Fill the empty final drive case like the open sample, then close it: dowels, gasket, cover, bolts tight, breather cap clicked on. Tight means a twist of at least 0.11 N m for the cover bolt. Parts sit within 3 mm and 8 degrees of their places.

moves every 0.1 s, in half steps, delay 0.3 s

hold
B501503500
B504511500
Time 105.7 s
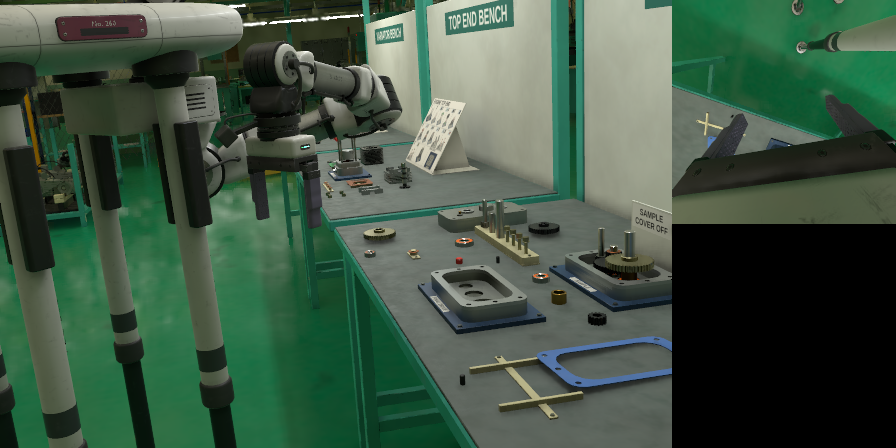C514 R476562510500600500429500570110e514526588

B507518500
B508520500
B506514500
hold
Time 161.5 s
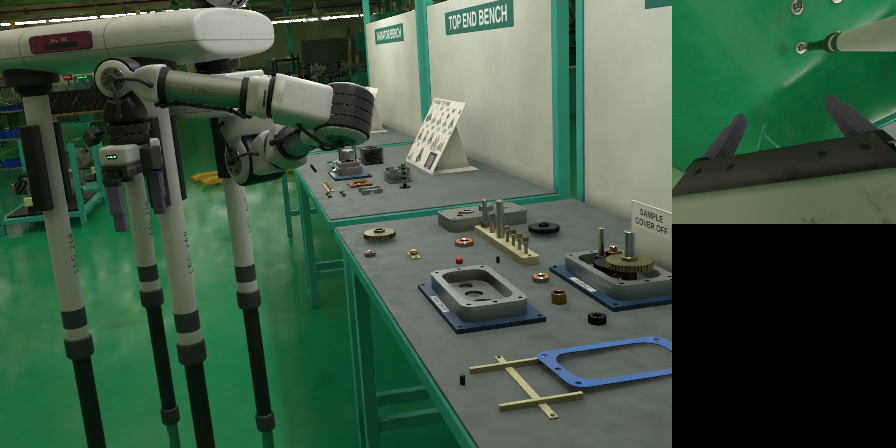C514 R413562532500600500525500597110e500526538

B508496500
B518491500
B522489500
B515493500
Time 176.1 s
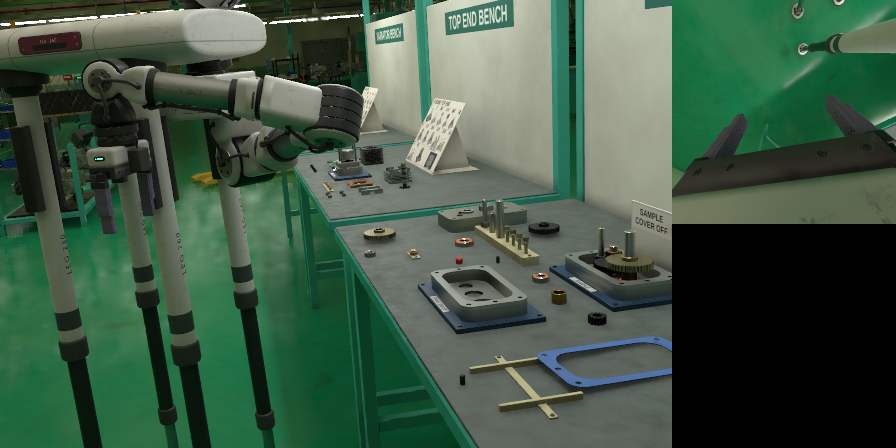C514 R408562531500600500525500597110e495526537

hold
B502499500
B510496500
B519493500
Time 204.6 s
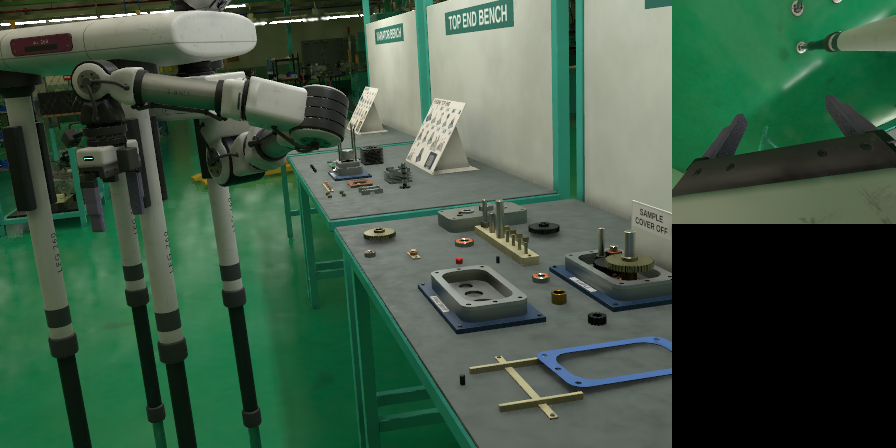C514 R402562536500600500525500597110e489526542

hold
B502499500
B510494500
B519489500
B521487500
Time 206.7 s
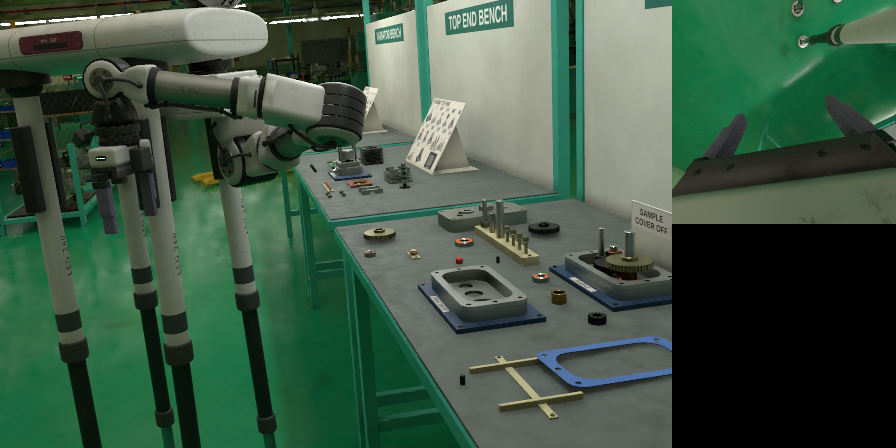C514 R411562529501600500525500597110e498526534

hold
hold
hold
hold
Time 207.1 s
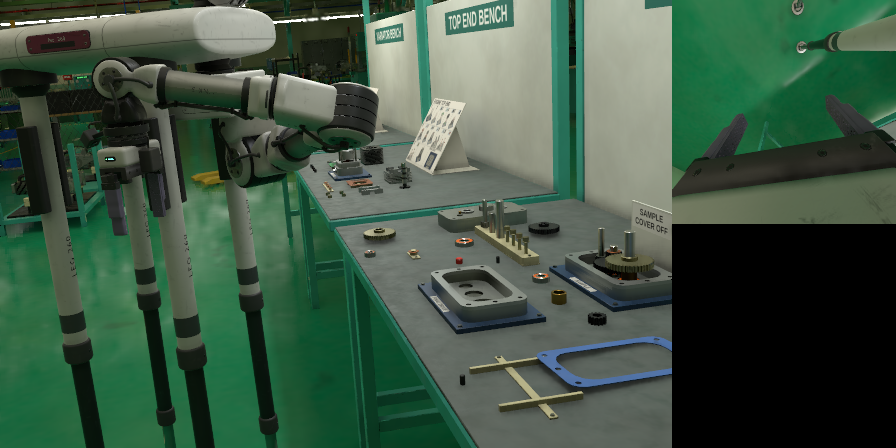C514 R414562526500600500525500597110e501526532

hold
hold
B497501500
B488504500
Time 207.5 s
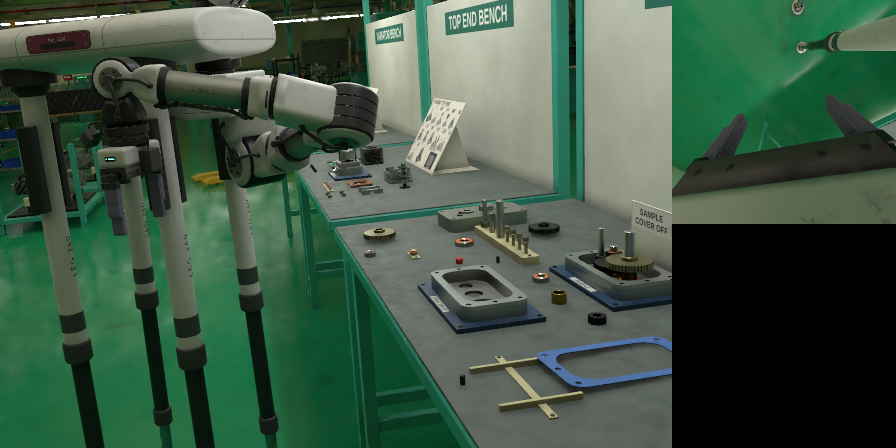C514 R414562526500600500525500597110e501526532

B478507500
B476508500
B485505500
hold
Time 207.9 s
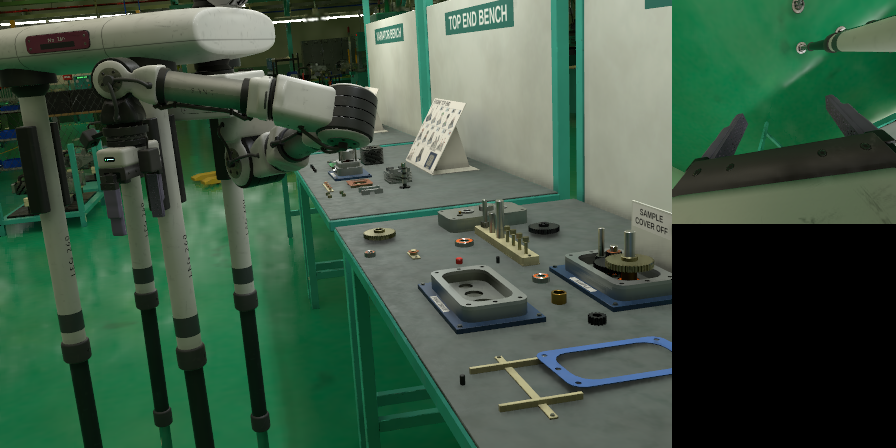C514 R412562528500600500525500597110e497526534

hold
hold
hold
hold
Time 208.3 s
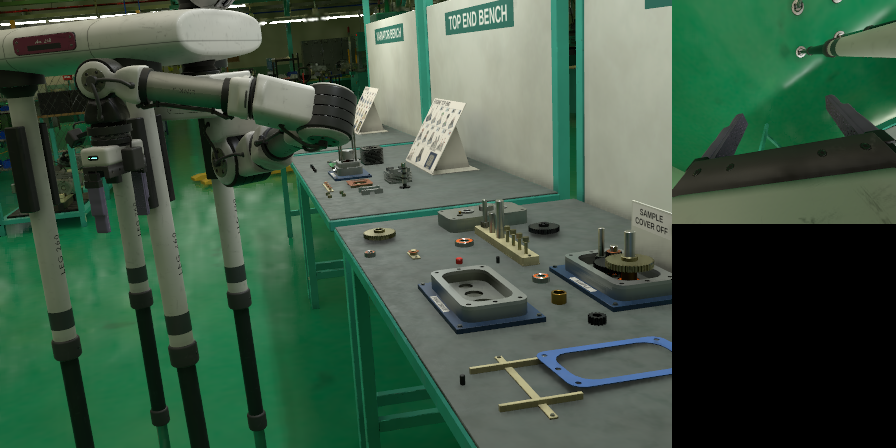C514 R406562531500600500525500597110e494526537

hold
hold
hold
B502499500
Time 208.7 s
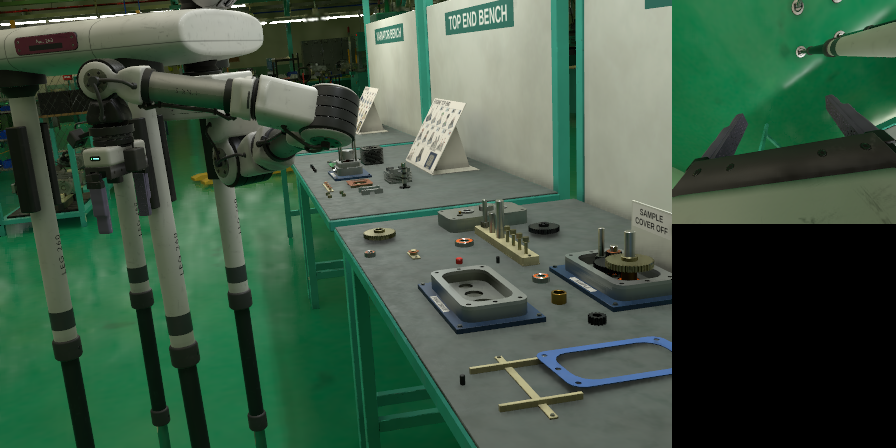C514 R407562531500600500525500597110e494526537

B511496500
B521493500
B524492500
B516495500
hold
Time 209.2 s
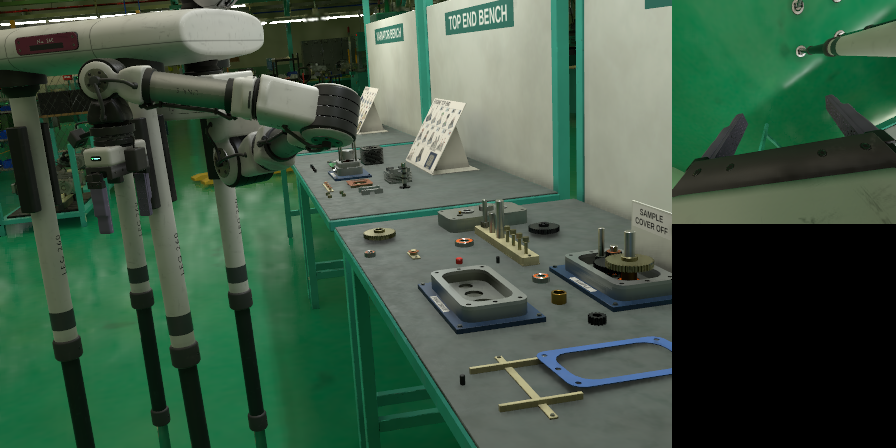C514 R408562530501600500525500597110e495526536

hold
hold
hold
hold
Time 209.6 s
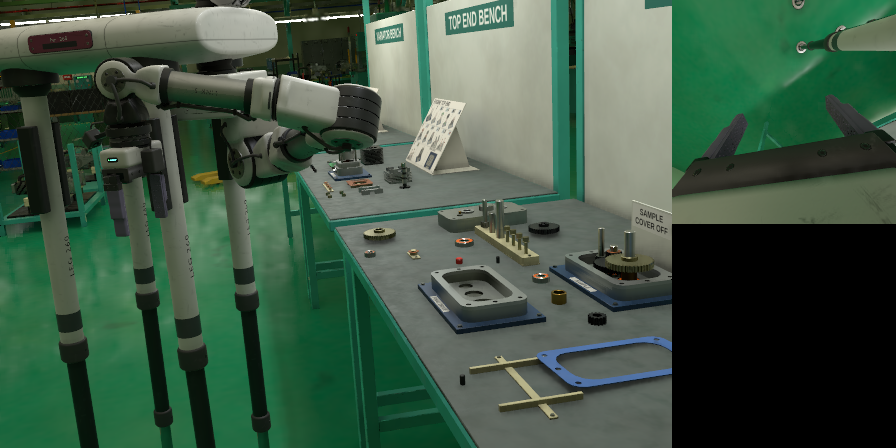C514 R415562526500600500525500597110e502526532

hold
hold
hold
B498501500
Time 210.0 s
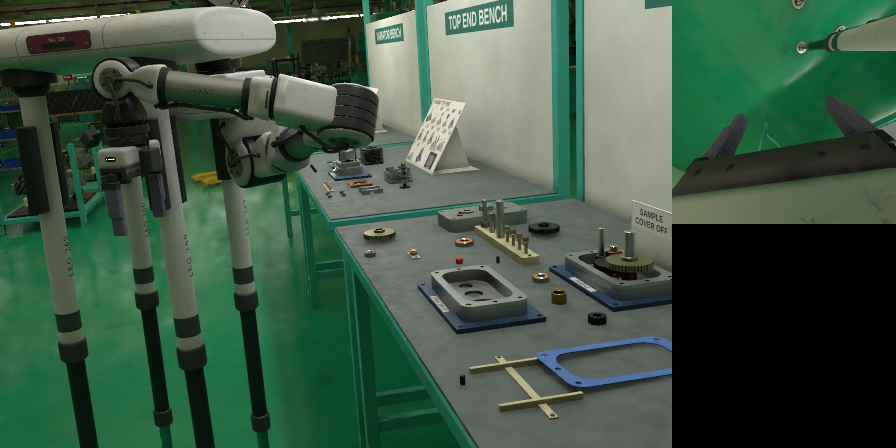C514 R414562526500600500525500597110e501526532

B490504500
B481508500
B479509500
B487505500
hold
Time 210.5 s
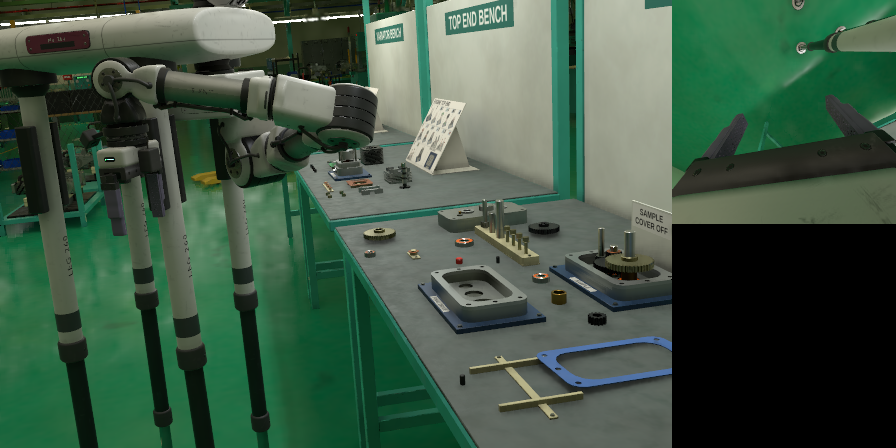C514 R413562527500600500525500597110e500526533

hold
hold
hold
hold
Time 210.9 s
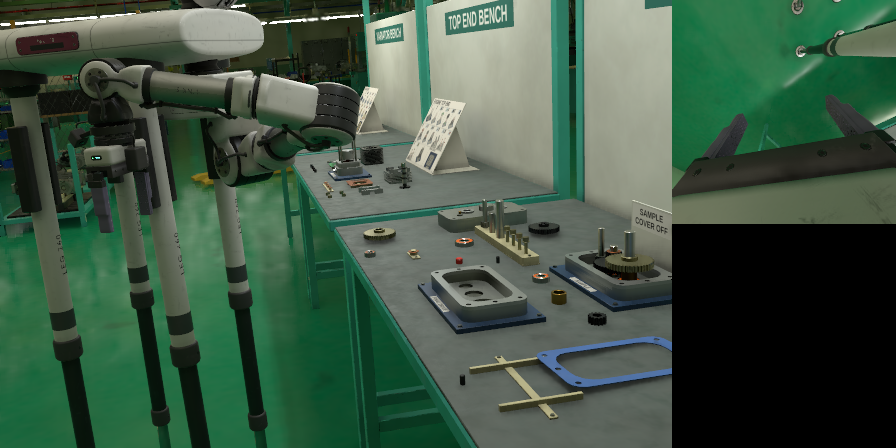C514 R407562531500600500525500597110e495526537

hold
B502499500
B509495500
B518490500
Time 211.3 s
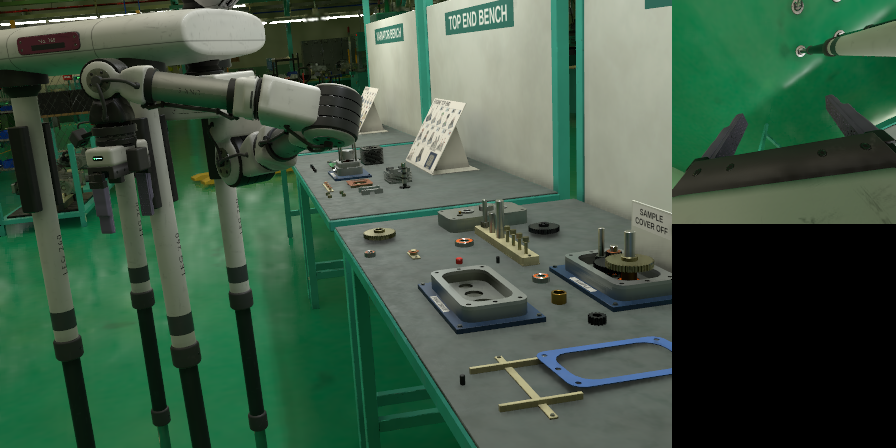C514 R408562531500600500525500597110e495526536

B519489500
B512493500
hold
hold
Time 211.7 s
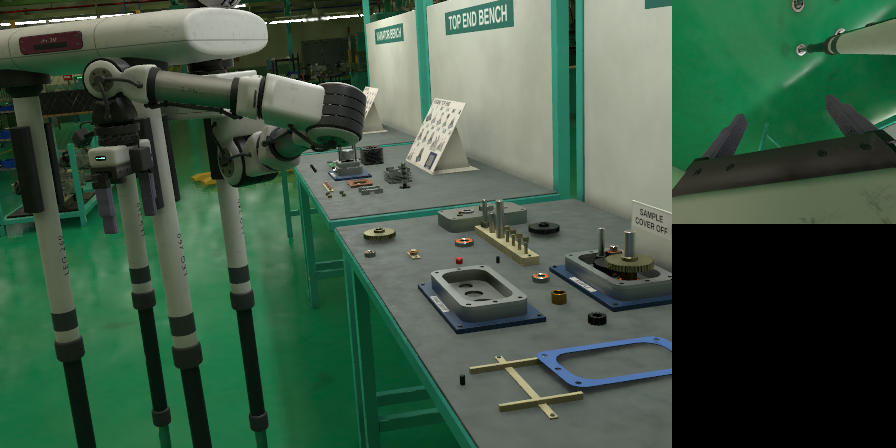C514 R411562528501600500525500597110e498526533

hold
hold
hold
hold
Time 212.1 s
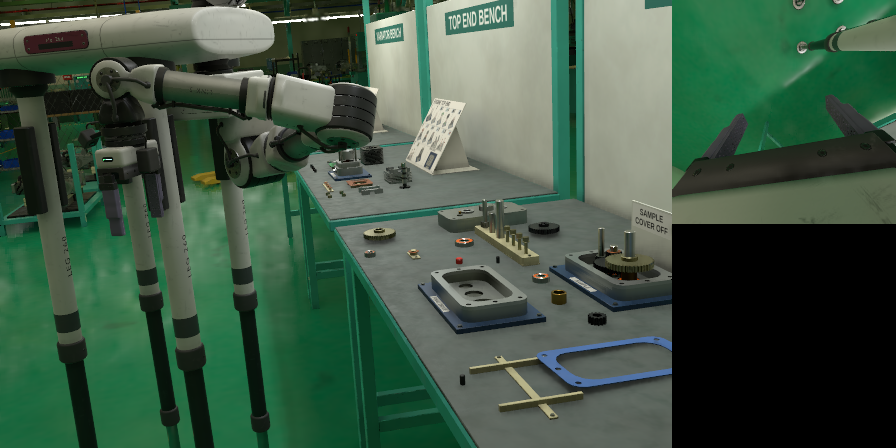C514 R413562526500600500525500597110e501526531

B503499500
B512495500
B521491500
B522490500
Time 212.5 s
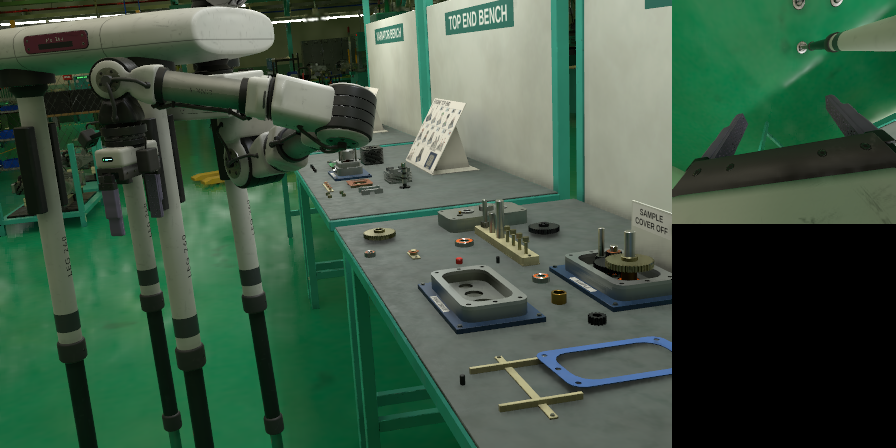C514 R413562526500600500525500597110e501526531

B514494500
hold
hold
hold
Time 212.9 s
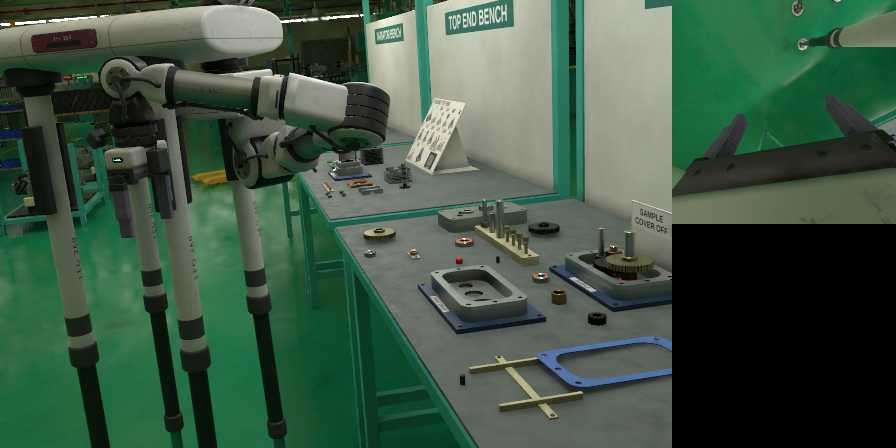C514 R420562521500600500525500597110e507526526

hold
hold
hold
B498501500
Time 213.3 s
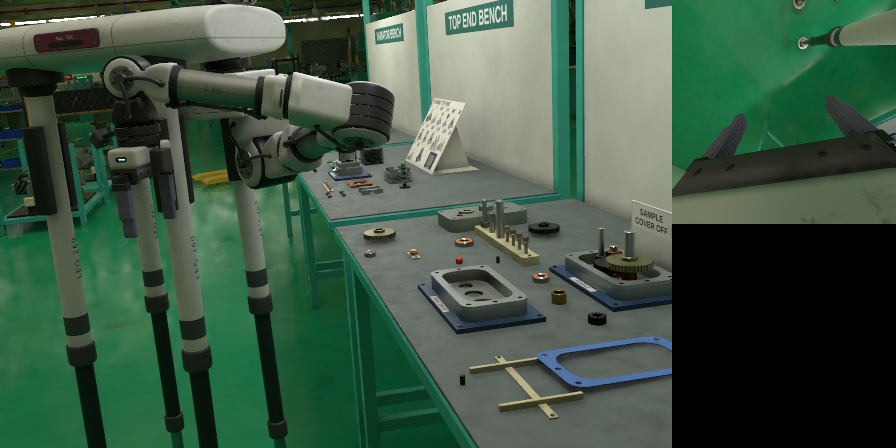C514 R420562520500600500525500597110e507526526

B490505500
B480509500
B478511500
B486507500
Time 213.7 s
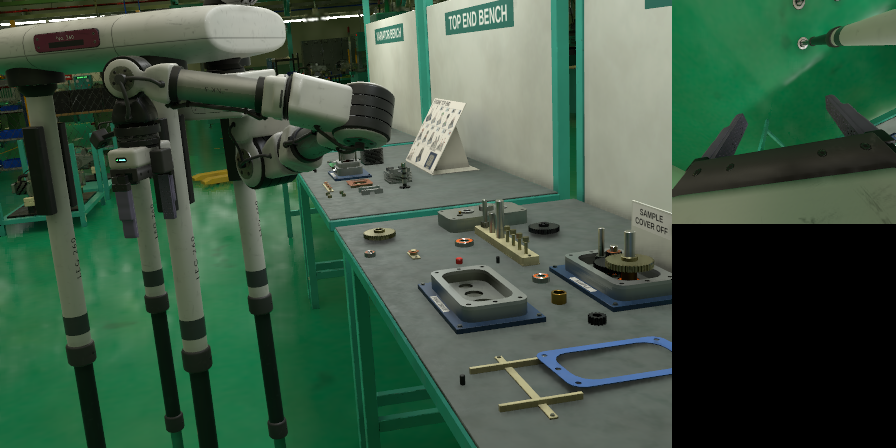C514 R420562521500600500525500597110e506526527

hold
hold
hold
hold
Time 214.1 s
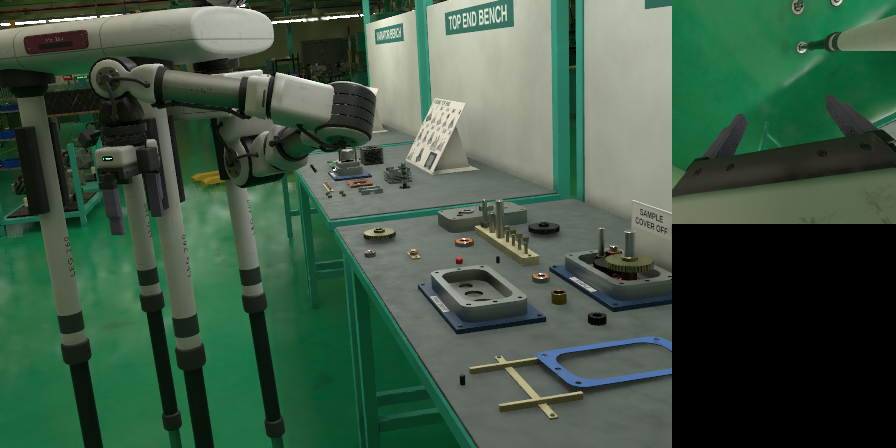C514 R413562527501600500525500597110e501526531

hold
hold
hold
hold
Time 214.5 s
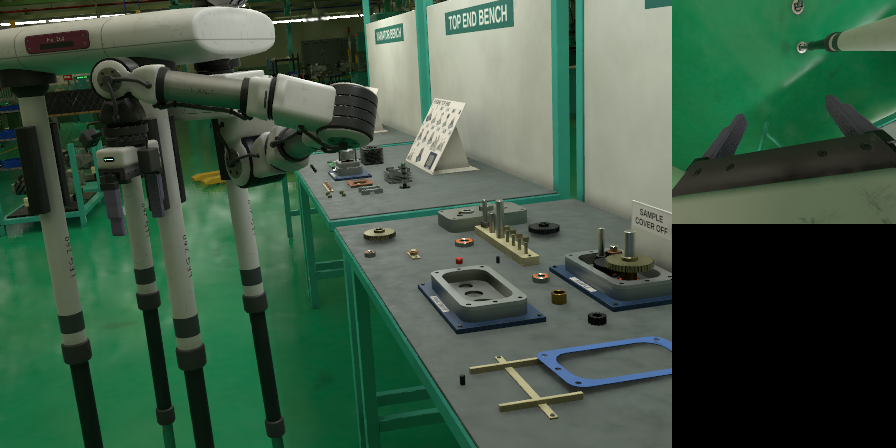C514 R414562526500600500525500597110e501526531

B498501500
B490506500
B482511500
B480512500
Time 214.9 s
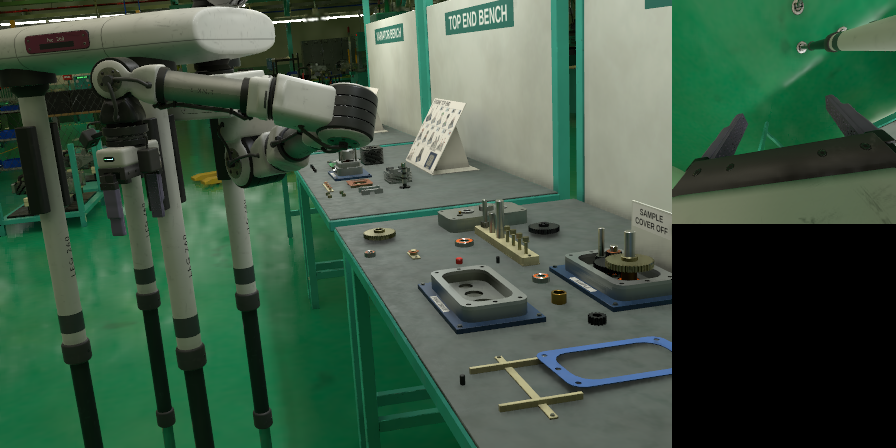C514 R414562526500600500525500597110e501526531

B488507500
hold
hold
hold
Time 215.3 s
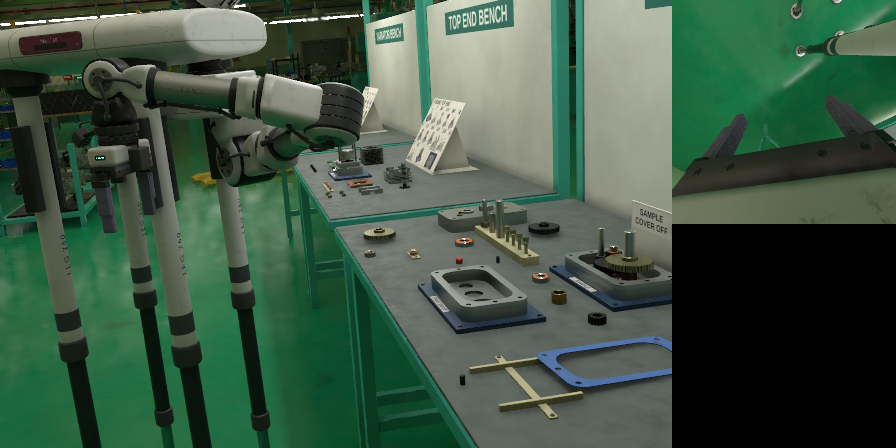C514 R407562532501600500525500597110e495526537

hold
hold
hold
hold
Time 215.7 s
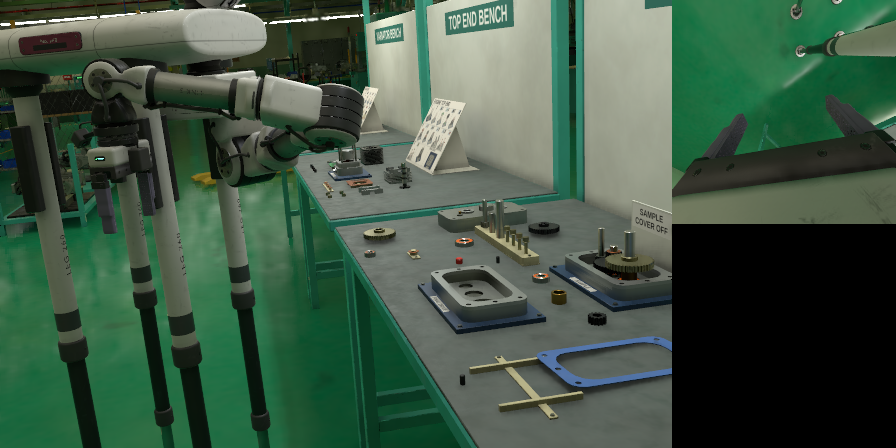C514 R408562531500600500525500597110e495526537

hold
B503499500
B511494500
B518490500
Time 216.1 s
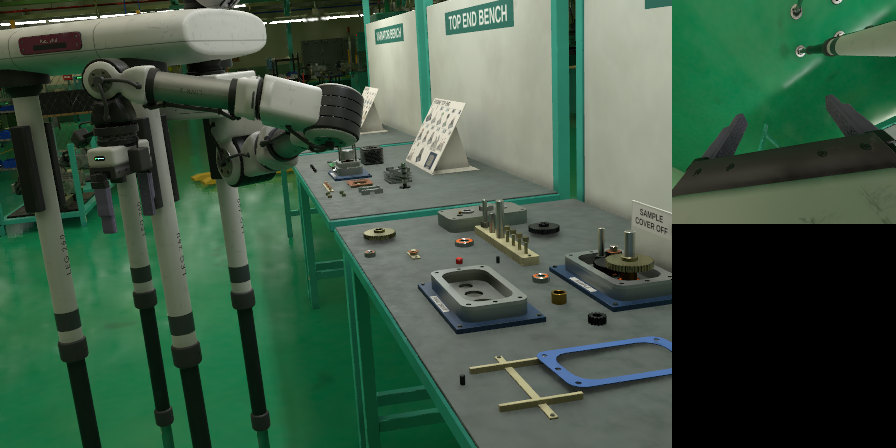C514 R408562531500600500525500597110e495526537

B519490500
B511494500
hold
hold
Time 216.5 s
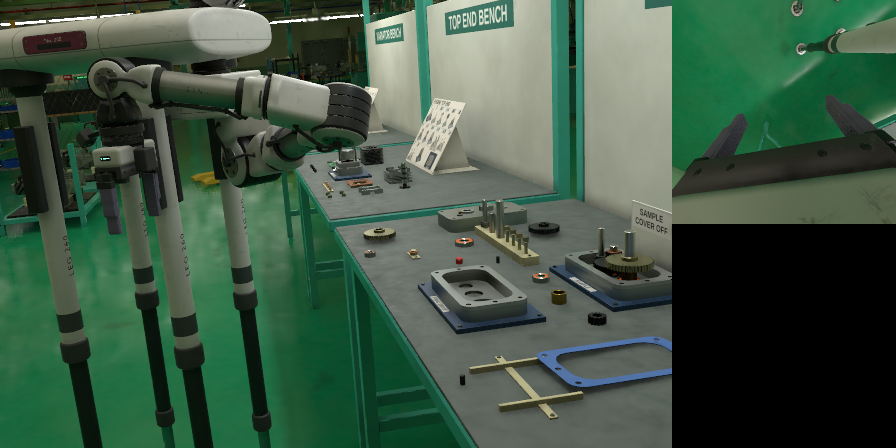C514 R413562527500600500525500597110e499526534

hold
hold
hold
hold
